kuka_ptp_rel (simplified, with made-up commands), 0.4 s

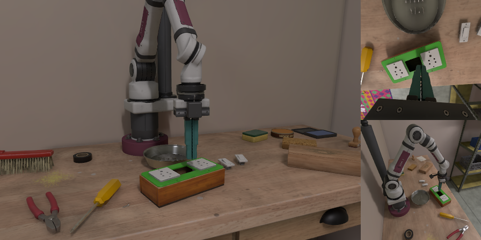R joints 1 28 116 -10 41 4, 355 -6 970, 1 1 -100, 29 96 1, 1. Camera 898 -316 1185, -87 45 -20, 46 89 0

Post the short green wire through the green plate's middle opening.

PTP_REL {A1 2.41, A2 1.79, A3 0.27, A4 1.49, A5 -2.26, A6 -1.85}
GRIP(0.0)
